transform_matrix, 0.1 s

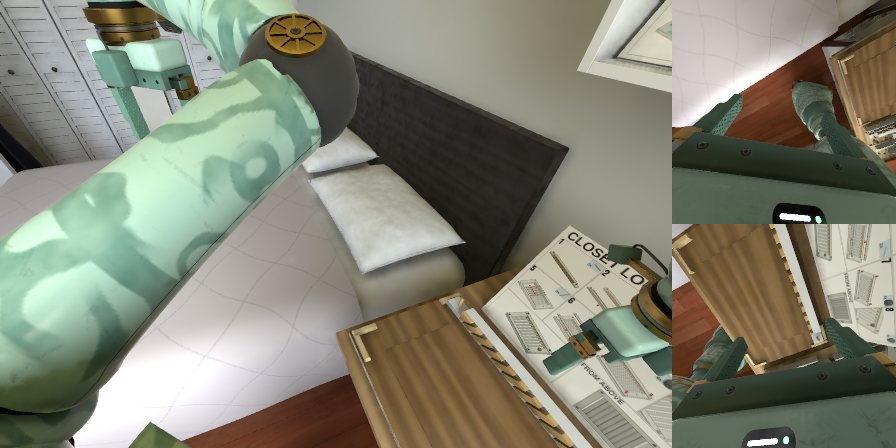R 426 -232 1069, 8 6 -99, 54 -84 -1, 110. L 392 413 1305, 0 0 -100, 0 -100 0, 110. Base. Head 23 40. Camera 116 33 1477, 70 29 -65, 39 -92 0
right matrix: 0.839 0.538 0.082 0.426 0.535 -0.843 0.063 -0.232 0.102 -0.009 -0.995 1.069; gripper: 0.110
left matrix: 1.000 0.000 -0.001 0.392 0.000 -1.000 0.000 0.413 -0.001 0.000 -1.000 1.305; gripper: 0.110
base: 0.000 0.000 0.000
head: 0.397 0.707

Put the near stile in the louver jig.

right matrix: 0.854 0.519 0.027 0.413 0.519 -0.855 0.019 -0.245 0.033 -0.003 -0.999 1.061
left matrix: 1.000 0.000 -0.001 0.392 0.000 -1.000 0.000 0.413 -0.001 0.000 -1.000 1.304
